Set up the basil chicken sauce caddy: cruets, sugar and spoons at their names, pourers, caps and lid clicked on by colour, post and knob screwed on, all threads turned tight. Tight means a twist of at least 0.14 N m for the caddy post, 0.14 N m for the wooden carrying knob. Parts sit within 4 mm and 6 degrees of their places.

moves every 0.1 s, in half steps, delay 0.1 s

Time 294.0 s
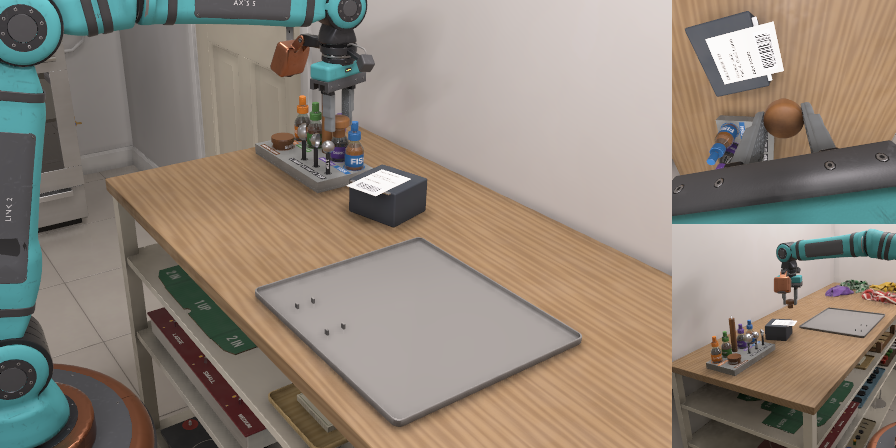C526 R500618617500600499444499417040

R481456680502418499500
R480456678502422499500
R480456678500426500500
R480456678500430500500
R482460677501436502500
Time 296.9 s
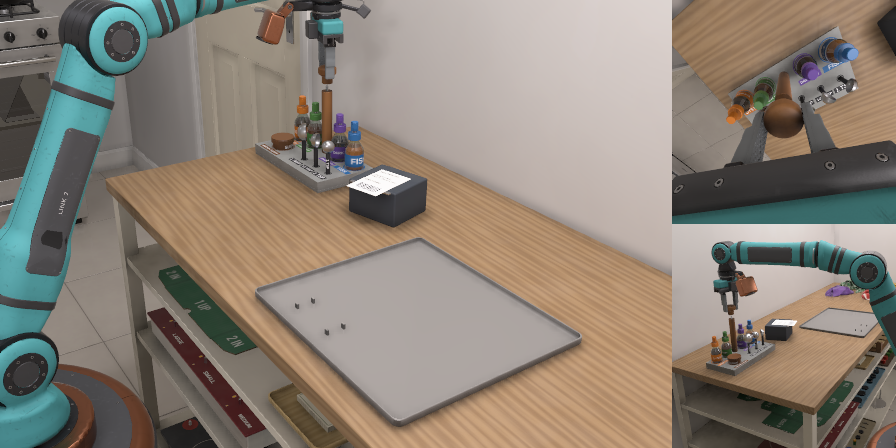C526 R494615683500600500528500404040

R498516496
hold
hold
hold
R499498498498516501500
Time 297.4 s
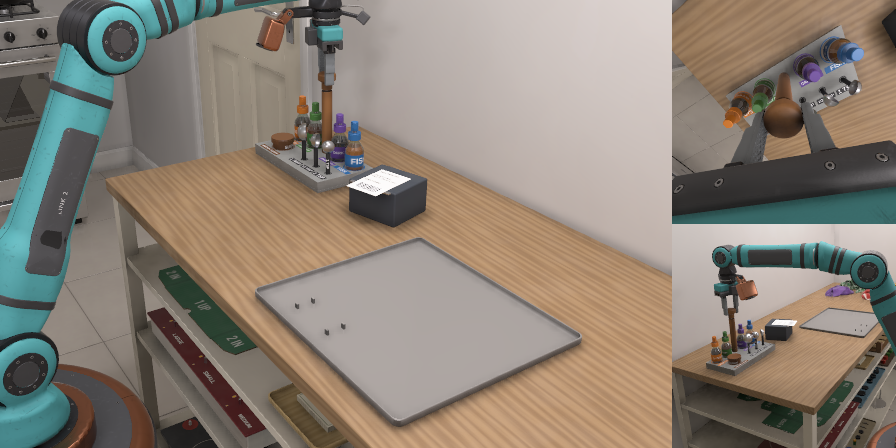C526 R494617683500600500528500404040

R499496498500536500507
R500496500500572500500
R499496498500604500500
R499496498500630500500
R501496497500642500500
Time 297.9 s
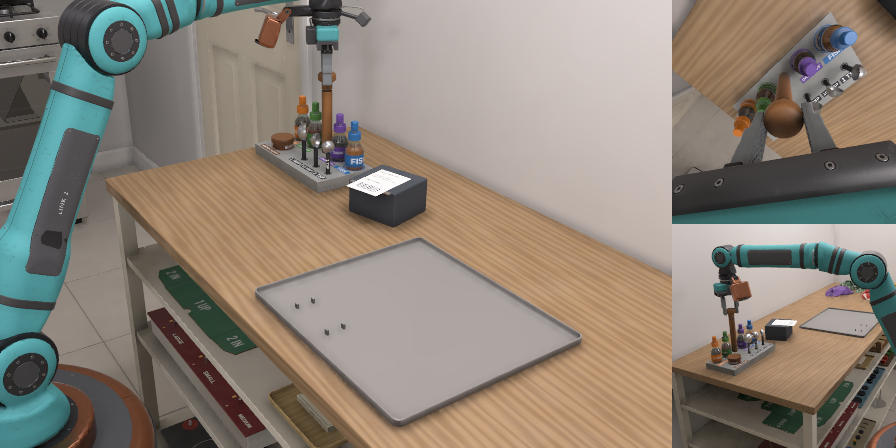C526 R494617683500600500492500400040

R501496497500648500500
R500496496500650500500
R500496496500650500500
R500496496500650500500
R498496496500650500500
